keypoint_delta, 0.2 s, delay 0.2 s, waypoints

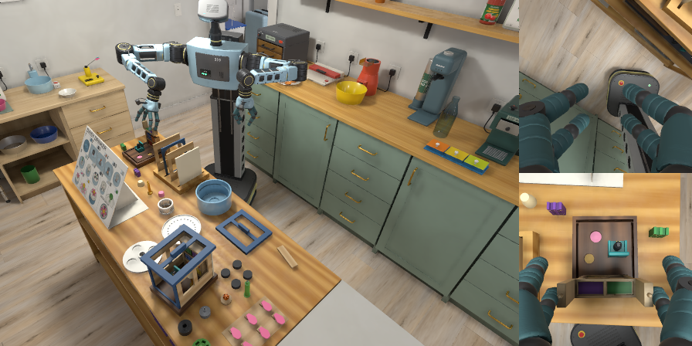R -564 914 1498, -31 90 -31, -72 -1 69, 112, tips 18 -66 131, 19 66 131, -19 57 131, -19 -59 131. L -42 821 1406, 0 100 0, -98 0 19, 33, tips 19 25 131, 19 -25 131, -19 -26 131, -19 26 131. Base. Camera 1100, 2 63 77, 100 -4 0

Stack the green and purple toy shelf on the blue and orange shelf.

R503501502500502501501501502i500501500m500486502r500514503 L500500500495501500504501500i500500500m500500500r500500500 B500500500
